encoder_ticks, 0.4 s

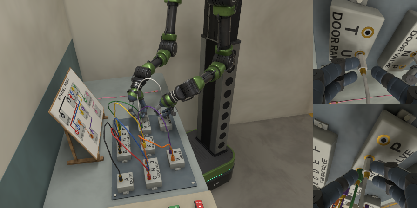R joints -36 11 81 -3 -34 -144, 541 167 82, 11 49 -87, -96 -16 -22, 17, tips 0 -18 146, 12 16 146, -12 17 146. L joints 22 -18 111 51 -61 146, 428 207 82, 15 -48 -87, 97 -11 23, 17, tips 0 17 145, 12 -16 146, -12 -17 147. Torso joints 724. Base. Camera 901 1154 822, -36 -76 -54, -89 46 -6
1637,2174,2972,2011,1663,406,17,0,-18,146,12,16,146,-12,17,146,2302,1843,3316,2632,1354,3706,17,0,17,145,12,-16,146,-12,-17,147,724,0,0,2048

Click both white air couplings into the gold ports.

1640,2175,2971,2015,1663,401,8,0,-13,146,12,11,146,-12,12,146,2300,1847,3314,2632,1355,3708,10,0,14,145,12,-13,146,-12,-12,147,724,0,0,2048
